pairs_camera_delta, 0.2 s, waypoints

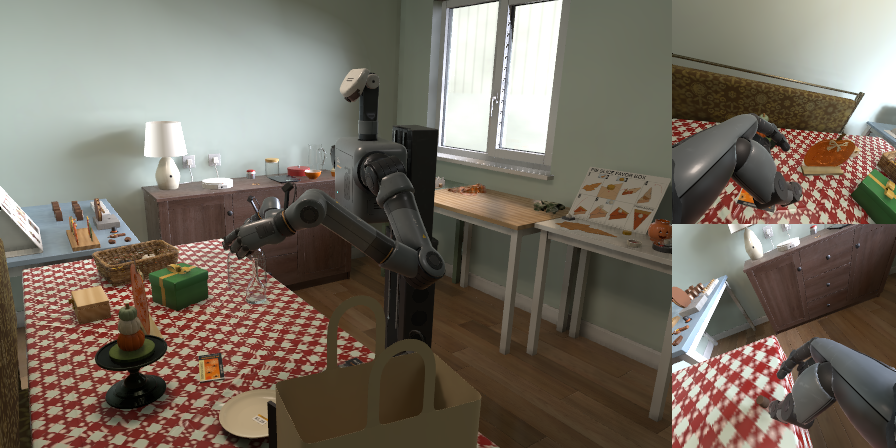R -433 52 2239, -72 69 -8, -9 2 100, 18, tips 17 22 124, 26 71 125, 6 44 75, -13 40 67. L -242 57 1280, -49 46 74, 77 -17 62, 30, tips 17 -15 123, 26 -78 125, 6 -44 75, -13 -40 67. Base. Camera 715, 1 -96 -27

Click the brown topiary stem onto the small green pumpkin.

R: position x=-4 y=+3 z=+0 grip=+1 thumb thumb_x=+0 thumb_y=-1 thumb_z=+0 index index_x=+0 index_y=+0 index_z=+0 middle middle_x=+0 middle_y=+0 middle_z=-1 ring ring_x=+0 ring_y=+0 ring_z=+0 | L: position x=+0 y=+0 z=+0 grip=+1 thumb thumb_x=+0 thumb_y=-1 thumb_z=+0 index index_x=+0 index_y=+0 index_z=+0 middle middle_x=+0 middle_y=+0 middle_z=+0 ring ring_x=+0 ring_y=+0 ring_z=+0 | base forward=+0 left=+0 turn_left=+0.0
